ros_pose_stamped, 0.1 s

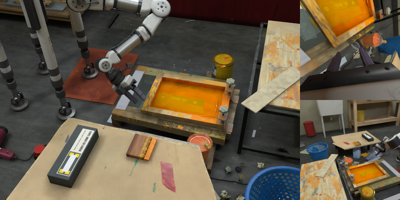R 541 -194 217, 67 -3 -74, 72 -24 65, 55. Base. Camera 958 -1358 1359, -22 70 -68, 97 25 -5
pose: {position: {x: 0.5413, y: -0.1941, z: 0.2169}, orientation: {x: 0.739, y: 0.571, z: 0.272, w: 0.232}}
gripper: {position: 0.0550}
base: {forward: 0.0000, left: 0.0000, turn_left: 0.000}

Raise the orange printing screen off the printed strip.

pose: {position: {x: 0.5378, y: -0.1608, z: 0.1783}, orientation: {x: 0.691, y: 0.635, z: 0.242, w: 0.247}}
base: {forward: -0.0001, left: 0.0000, turn_left: 0.000}
